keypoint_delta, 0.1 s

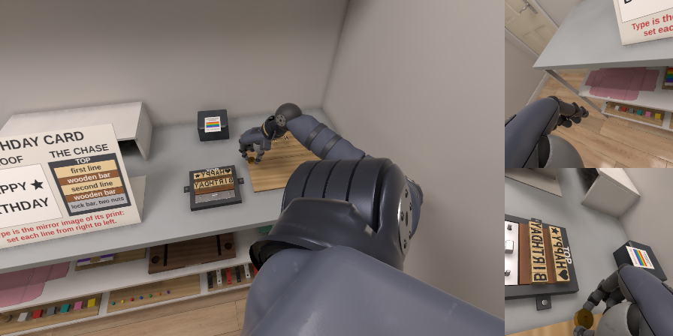R -4 574 554, 0 100 0, -89 0 46, 10, tips 15 28 124, 15 63 125, 7 45 62, -10 42 56, -22 42 51. L -600 554 1, 0 100 0, 87 0 -49, 96, tips 15 12 123, 21 -106 124, 4 -106 125, -13 -107 122, -28 -104 102. Base. Head -60 48. Camera 654, 0 75 67, 100 0 0

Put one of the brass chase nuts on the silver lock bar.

R486499489492500510507500491t501512497i502490497m500500500r500500500l500500500 L500500500 B500500500 E500500
